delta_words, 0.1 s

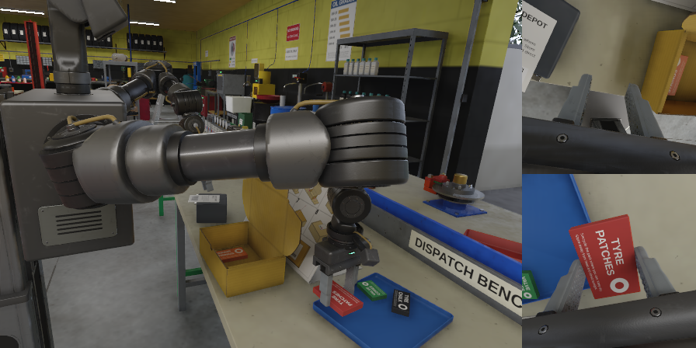R 179 423 604, 1 100 1, -85 2 -52, 56. L -163 365 1086, 27 96 -10, 39 -21 -90, 40. Base. Camera 1327, 1 28 96, 100 -5 0

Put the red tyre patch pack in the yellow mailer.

R left 65 up 16 away 11 cw 3 close 2 L away 1 tipaway 0
